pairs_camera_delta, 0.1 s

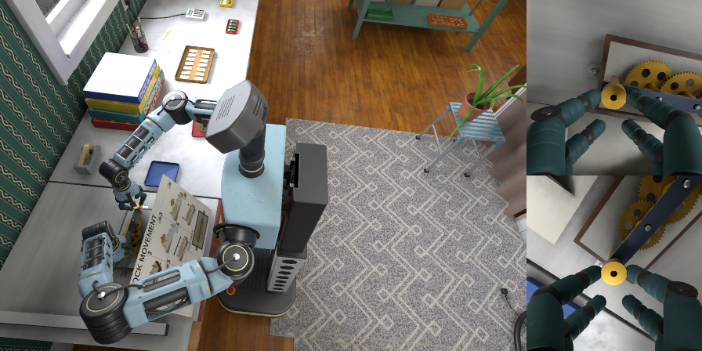R -507 104 1156, -8 53 85, -82 46 -36, 22, tips 18 -19 131, 19 19 132, -19 16 131, -19 -17 131. L -493 288 1043, -8 52 85, -11 -85 51, 21, tips 19 18 131, 19 -19 132, -19 -17 131, -19 16 131. Base. Camera 1166, 7 -53 -85

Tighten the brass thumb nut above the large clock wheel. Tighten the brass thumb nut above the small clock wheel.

R: position x=+1 y=-2 z=+2 rotation rx=-0.3 ry=+4.6 rz=+6.6 grip=-17 thumb thumb_x=+0 thumb_y=+9 thumb_z=-3 index index_x=+0 index_y=-15 index_z=-6 middle middle_x=+0 middle_y=-12 middle_z=-5 ring ring_x=+0 ring_y=+12 ring_z=-5 | L: position x=-1 y=+3 z=-1 rotation rx=-0.3 ry=+4.0 rz=+6.3 grip=-17 thumb thumb_x=+0 thumb_y=-8 thumb_z=-3 index index_x=+0 index_y=+14 index_z=-5 middle middle_x=+0 middle_y=+10 middle_z=-3 ring ring_x=+0 ring_y=-10 ring_z=-4 | base forward=+0 left=+0 turn_left=+0.0
